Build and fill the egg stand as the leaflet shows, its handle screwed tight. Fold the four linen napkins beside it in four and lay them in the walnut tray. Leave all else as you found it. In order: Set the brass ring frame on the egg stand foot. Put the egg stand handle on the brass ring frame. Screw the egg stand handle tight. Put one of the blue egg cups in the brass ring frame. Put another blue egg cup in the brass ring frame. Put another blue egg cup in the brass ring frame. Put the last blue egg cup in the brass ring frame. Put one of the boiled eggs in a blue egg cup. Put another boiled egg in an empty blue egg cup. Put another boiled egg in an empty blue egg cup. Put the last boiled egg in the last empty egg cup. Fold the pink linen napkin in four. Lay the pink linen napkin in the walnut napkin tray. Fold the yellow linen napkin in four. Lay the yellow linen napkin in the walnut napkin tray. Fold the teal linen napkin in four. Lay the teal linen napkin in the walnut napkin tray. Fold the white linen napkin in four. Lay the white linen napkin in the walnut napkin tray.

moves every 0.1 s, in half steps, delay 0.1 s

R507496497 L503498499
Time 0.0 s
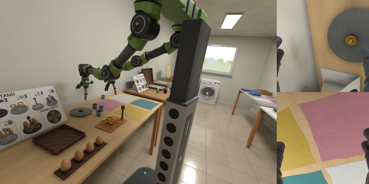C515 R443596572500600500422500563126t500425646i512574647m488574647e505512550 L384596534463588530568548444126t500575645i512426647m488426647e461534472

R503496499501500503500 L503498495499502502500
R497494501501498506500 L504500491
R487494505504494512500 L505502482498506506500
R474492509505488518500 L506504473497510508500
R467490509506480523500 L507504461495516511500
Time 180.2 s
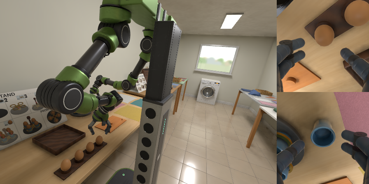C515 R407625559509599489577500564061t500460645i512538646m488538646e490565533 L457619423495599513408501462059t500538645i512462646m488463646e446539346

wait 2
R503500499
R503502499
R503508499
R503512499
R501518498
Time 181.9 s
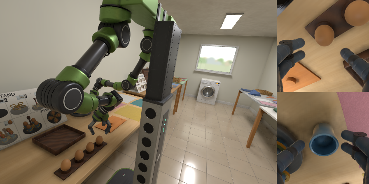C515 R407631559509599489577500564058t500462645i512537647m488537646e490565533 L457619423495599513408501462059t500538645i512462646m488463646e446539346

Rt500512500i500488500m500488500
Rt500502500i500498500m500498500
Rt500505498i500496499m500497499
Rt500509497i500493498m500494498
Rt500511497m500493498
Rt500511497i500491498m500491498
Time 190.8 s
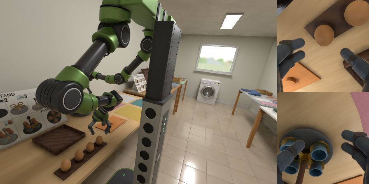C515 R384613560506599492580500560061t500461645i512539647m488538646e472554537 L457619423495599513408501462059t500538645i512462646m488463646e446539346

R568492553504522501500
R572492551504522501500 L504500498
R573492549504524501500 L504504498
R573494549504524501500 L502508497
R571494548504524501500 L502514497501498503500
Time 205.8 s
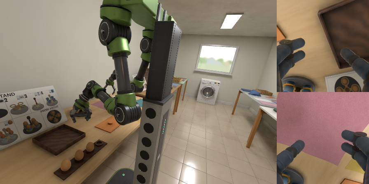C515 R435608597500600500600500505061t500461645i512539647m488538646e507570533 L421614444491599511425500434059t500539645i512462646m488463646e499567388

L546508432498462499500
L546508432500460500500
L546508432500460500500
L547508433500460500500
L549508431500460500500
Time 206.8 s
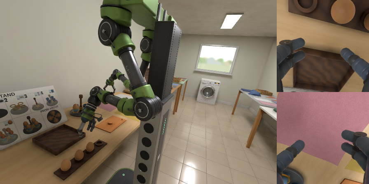C515 R435608597500600500600500505061t500461645i512539647m488538646e507570533 L440617415487599504474500403059t500539645i512462646m488463646e521553380

L541522453500478500500
L535522463500484500500
L524516475500490500500
L517510482
hold
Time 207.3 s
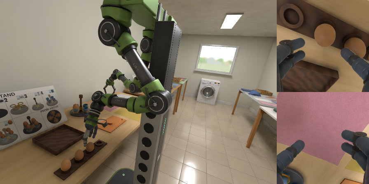C515 R435608597500600500600500505061t500461645i512539647m488538646e507570533 L447622406486599502490500401059t500539645i512462646m488463646e533547386

hold
hold
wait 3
L500502500
hold
hold
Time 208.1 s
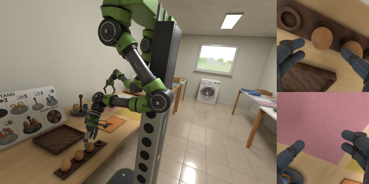C515 R435608597500600500600500505061t500461645i512539647m488538646e507570533 L448622405486599502490500400059t500539645i512462646m488463646e534546387

hold
L501502498500498500500
L503504499
L504510498
L506514499
L506522499
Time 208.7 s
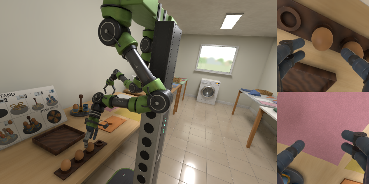C515 R435608597500600500600500505061t500461645i512539647m488538646e507570533 L448623405486599501491500400059t500539645i512462646m488463646e534547387

L506524502
L504528501
L503528499
L501526498
L501522498
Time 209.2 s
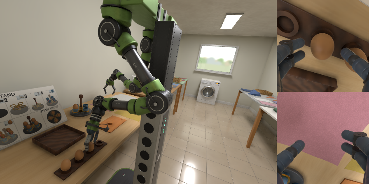C515 R435608597500600500600500505061t500461645i512539647m488538646e507570533 L449628405486599501491500400059t500539645i512462646m488463646e532547385

L501516498
L501510498
L501506498
hold
hold
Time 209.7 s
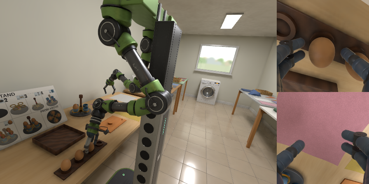C515 R435608597500600500600500505061t500461645i512539647m488538646e507570533 L449632405486599501491500400059t500539645i512462646m488463646e532548386

hold
Lt500496500i500504500m500504500
Lt500488500i500512500m500512500
hold
Lt500499500i500501500m500501500
Lt500496499i500503499m500503499
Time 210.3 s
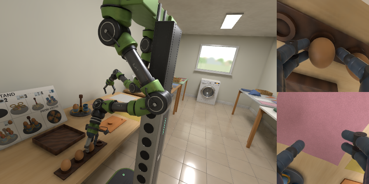C515 R435608597500600500600500505061t500461645i512539647m488538646e507570533 L449632405486599501491500400040t500529645i512472647m488472647e532548386

Lt500494499i500505499m500505499
hold
hold
Lt500495499i500505499m500505499
hold
Lt500494499
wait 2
L500496500
L499490502
L498478503
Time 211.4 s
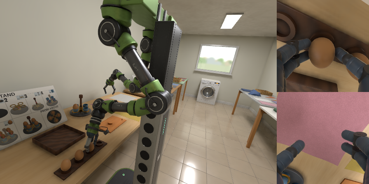C515 R435608597500600500600500505061t500461645i512539647m488538646e507570533 L449632405486599501491500400037t500527645i512473646m488473646e532548386

L496468507500504500500
L492456512500508500500
L489448519500512500500
L481454535500518500500
L474464553502528501500
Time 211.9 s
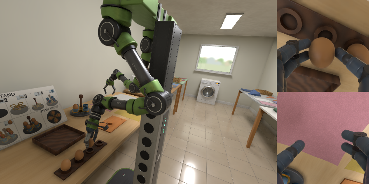C515 R435608597500600500600500505061t500461645i512539647m488538646e507570533 L448625407486599502488500401037t500527645i512473646m488473646e530548382

L465480566501534503500
L464488572501538503500
L462494574501538503500
L464496575502538501500
L466496576502538501500
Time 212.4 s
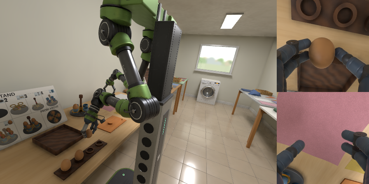C515 R435608597500600500600500505061t500461645i512539647m488538646e507570533 L441620420486599505465500406037t500527645i512473646m488473646e513553371

L466496576502538501500
L464496575503538502500
L464496575503538502500
L465494573502534501500
L467494574501530503500
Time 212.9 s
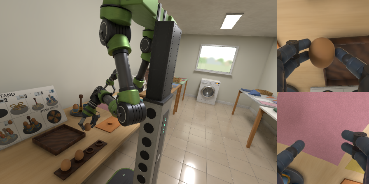C515 R435608597500600500600500505061t500461645i512539647m488538646e507570533 L434619437487599510440500420037t500527645i512473646m488473646e502561375

L469494575502522501500
L470496576502516501500
L470494576500510500500
L472494578
L471494579500504500500
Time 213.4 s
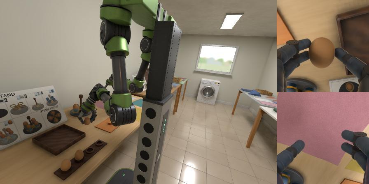C515 R435608597500600500600500505061t500461645i512539647m488538646e507570533 L427619453488599512428500430037t500527645i512473646m488473646e492567385

L472494578500504500500
L472494578
L472494578498504499500
L472494578
L472494578499504497500
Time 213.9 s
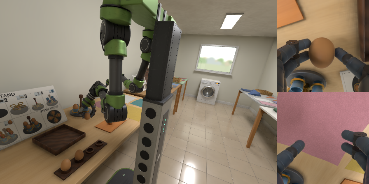C515 R435608597500600500600500505061t500461645i512539647m488538646e507570533 L421618470489599512426500432037t500527645i512473646m488473646e481573400

L472494578501504498500
L472494578501504498500
L472494578500504500500
L472494578500504500500
L472494578500504500500
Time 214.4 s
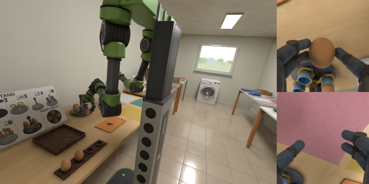C515 R435608597500600500600500505061t500461645i512539647m488538646e507570533 L415617487491599511424500435037t500527645i512473646m488473646e473574416

L472494578500504500500
L472494578
L470494576500502500500
L467496574
L465500570500498500500
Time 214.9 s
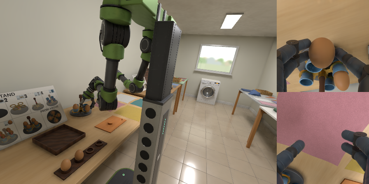C515 R435608597500600500600500505061t500461645i512539647m488538646e507570533 L409616504491599511423500436037t500527645i512473646m488473646e465572432

L462504564500496500500
L462506556500492500500
L467506545
L473506537503494499500
R502498497 L482504524503496499500
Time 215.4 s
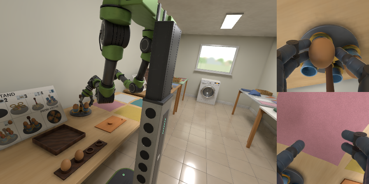C515 R435608597500600500600500505061t500461645i512539647m488538646e507570533 L401617518491599510425500434037t500527645i512473646m488473646e458567446

L487502515502496501500
hold
hold
L501498498
hold
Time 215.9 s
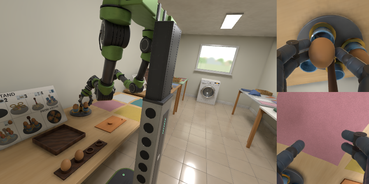C515 R435608597500600500600500505061t500461645i512539647m488538646e507570533 L398618522490599510426500432037t500527645i512473646m488473646e455565450

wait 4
L502498497
hold
hold
L501498496
L501500496
L501504496
L502508497
L502512497
L502512497
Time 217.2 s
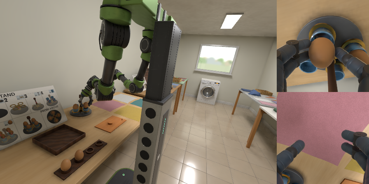C515 R435608597500600500600500505061t500461645i512539647m488538646e507570533 L398619521490599510426500432037t500527645i512473646m488473646e456565450

L502512497
L501512496
hold
L499506497
hold
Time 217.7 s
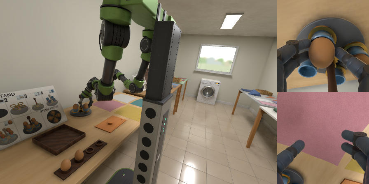C515 R435608597500600500600500505061t500461645i512539647m488538646e507570533 L399622521490599510426500432037t500527645i512473646m488473646e456565450

L501500498
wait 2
Lt500497499i500503500m500503500
Lt500499500i500500501m500500501
Lt500502500i500498500m500498500
Lt500503500i500497500m500497500
Lt500504500i500496499m500496499
Lt500509500i500492500m500492500
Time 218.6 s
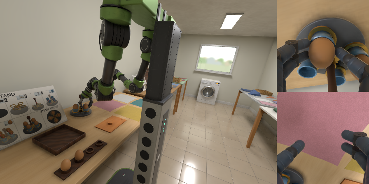C515 R435608597500600500600500505061t500461645i512539647m488538646e507570533 L399622521490599510426500432042t500529645i512470647m488470647e456565450

Lt500509500
Li500494500m500494500
hold
hold
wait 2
L503490495
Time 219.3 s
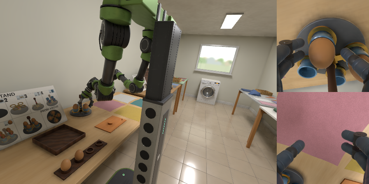C515 R435608597500600500600500505061t500461645i512539647m488538646e507570533 L399622521490599510426500432060t500539645i512462646m488462646e456565450

L507480493
L514462486503498499500
L522450474506494499500
L529448450516488498500
L531454429523480498500
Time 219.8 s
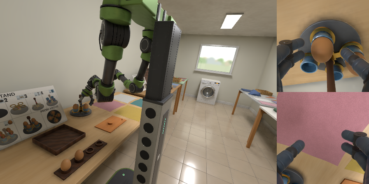C515 R435608597500600500600500505061t500461645i512539647m488538646e507570533 L401616519491599512428501431060t500539645i512462646m488462646e457566448

L524470410530474498500
L510482406530468498500
L482492408526464498500
L457496418520462499500
L435500425514460500500
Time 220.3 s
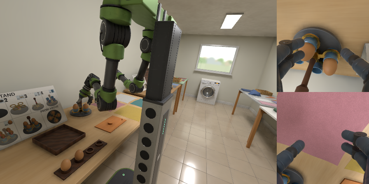C515 R435608597500600500600500505061t500461645i512539647m488538646e507570533 L402611501487595529444517419060t500539645i512462646m488462646e464572429

L427502429513458502500
L424500430513456502500
L427500429513456502500
L430498429515456503500
L434500426515456503500
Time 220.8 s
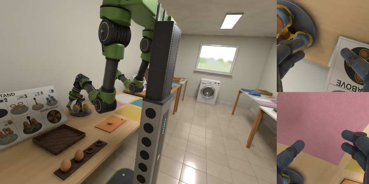C515 R435608597500600500600500505061t500461645i512539647m488538646e507570533 L387611487477591534471526408060t500539645i512462646m488462646e464573424

L438500427515454503500
L444500426515454503500
L448500427515454503500
L452500424516456506500
L456498422516456506500
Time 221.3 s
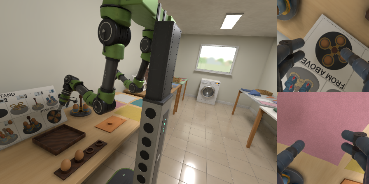C515 R435608597500600500600500505061t500461645i512539647m488538646e507570533 L373611472465587534501537407060t500539645i512462646m488462646e463573422

L460498423516456506500
L463498422514454505500
L466500422514454505500
L470500422514454505500
L474500420516454506500
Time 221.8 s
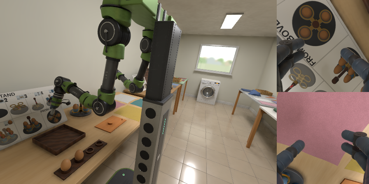C515 R435608597500600500600500505061t500461645i512539647m488538646e507570533 L364611456451582530529547417060t500539645i512462646m488462646e463573419

L479500421516456506500
L482500420516456506500
L484500419514456505500
L489500420514454505500
L492500420514454505500
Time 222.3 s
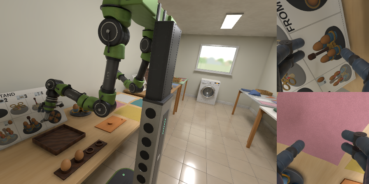C515 R435608597500600500600500505061t500461645i512539647m488538646e507570533 L359611439440577521552557436060t500539645i512462646m488462646e465574417

L495500422516454506500
L498500421514454505500
L502500422514454505500
L506500422514454505500
L511500423514456505500
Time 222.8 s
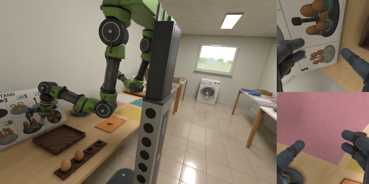C515 R435608597500600500600500505061t500461645i512539647m488538646e507570533 L357611422433574507567565463060t500539645i512462646m488462646e467574415

L513500424514456505500
L517500425514454505500
L520500427514454505500
L522500428514454505500
L525500430514454505500
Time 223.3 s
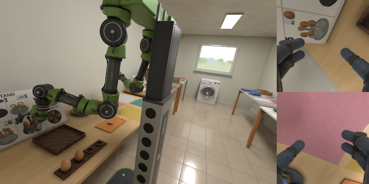C515 R435608597500600500600500505061t500461645i512539647m488538646e507570533 L360611406431572492572569494060t500539645i512462646m488462646e471574414

L527500431515454503500
L532502435513454502500
L534502436513454502500
L537502438513454502500
L537500441514454505500
